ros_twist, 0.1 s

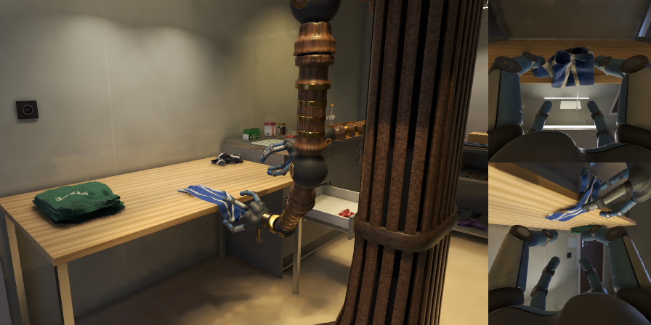R 543 -131 965, 69 55 -47, -18 76 62, 70, tips 0 -44 179, 45 0 179, 0 45 179, -45 0 179. L 594 30 781, 100 0 2, 1 70 -71, 128, tips 0 74 179, 74 0 179, 0 -74 179, -74 0 179. Base. Camera -447 1040 1319, 68 -70 -22, -72 -70 0

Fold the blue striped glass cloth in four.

right_twist: {linear: {x: 0.000, y: 0.000, z: 0.000}, angular: {x: 0.00, y: 0.00, z: 0.00}}
right_gripper: {position: 0.070}
right_thumb: {thumb_x: 0.000, thumb_y: 0.000, thumb_z: 0.000}
right_index: {index_x: 0.000, index_y: 0.000, index_z: 0.000}
right_middle: {middle_x: 0.000, middle_y: 0.000, middle_z: 0.000}
right_ring: {ring_x: 0.000, ring_y: 0.000, ring_z: 0.000}
left_twist: {linear: {x: 0.048, y: -0.001, z: 0.007}, angular: {x: -0.01, y: -0.14, z: 0.00}}
left_gripper: {position: 0.131}
left_thumb: {thumb_x: 0.000, thumb_y: 0.012, thumb_z: 0.000}
left_index: {index_x: 0.000, index_y: 0.000, index_z: 0.000}
left_middle: {middle_x: 0.000, middle_y: 0.000, middle_z: 0.000}
left_ring: {ring_x: 0.000, ring_y: 0.000, ring_z: 0.000}
cmd_vel: {linear: {x: 0.000, y: 0.000}, angular: {z: 0.00}}
